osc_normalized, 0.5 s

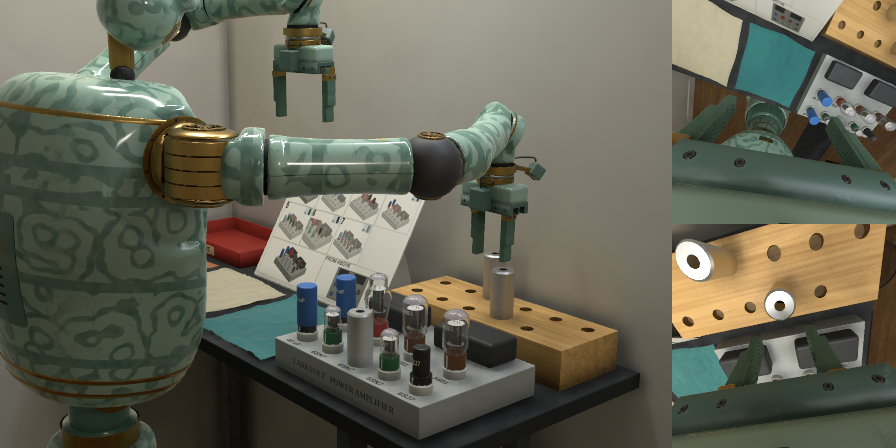R 603 -286 195, -1 1 -100, 0 -100 -1, 52. L 443 34 414, 1 0 -100, 14 -99 0, 110. Base. Camera -570 -1339 624, 60 76 -24, 78 -62 0

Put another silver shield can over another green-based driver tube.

[0.168, -0.005, -0.076, 0.000, 0.000, 0.000, 0.06, 0.000, 0.000, 0.000, 0.000, 0.000, 0.000, -1.00, 0.000, 0.000, 0.000]
